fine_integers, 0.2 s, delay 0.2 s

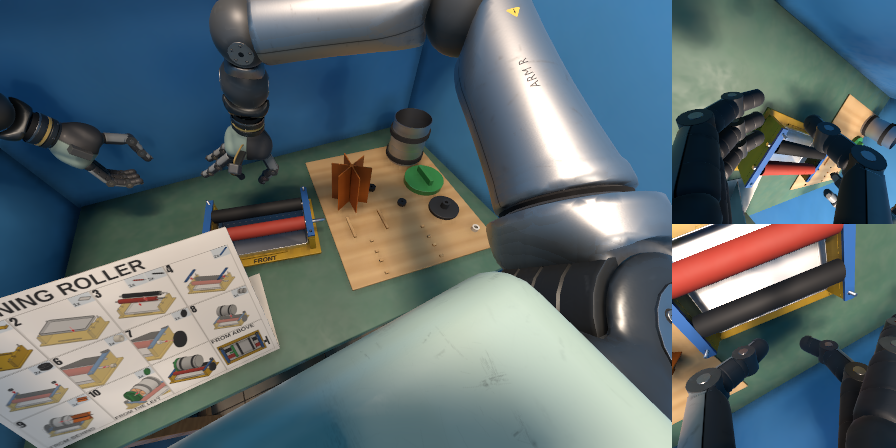R 606 -50 1004, 20 17 -96, 46 86 25, 30, tips 0 -24 145, 23 96 134, 0 23 147, -23 100 132. L 759 189 1010, 17 -51 -85, 27 -80 53, 38, tips 0 29 145, 23 -27 147, 0 -27 147, -23 -27 146. Base. Head -27 54. Camera 123 -33 1413, 53 -27 -81, -45 -89 0
60639,-5050,100381,7362,28757,3249,2992,0,-2436,14450,2303,9643,13447,0,2326,14678,-2303,9995,13154,75855,18860,100987,25495,4120,1151,3839,0,2892,14467,2303,-2720,14676,0,-2717,14651,-2303,-2693,14628,0,0,0,-4668,9366

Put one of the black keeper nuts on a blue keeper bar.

60384,-16562,102932,12151,27598,5195,2990,0,-2411,14449,2303,10009,13087,0,2370,14672,-2303,10374,12789,75817,18815,101042,25500,4118,1158,3867,0,2943,14430,2303,-2711,14682,0,-2727,14645,-2303,-2693,14605,-7,-3,2,-4668,9366
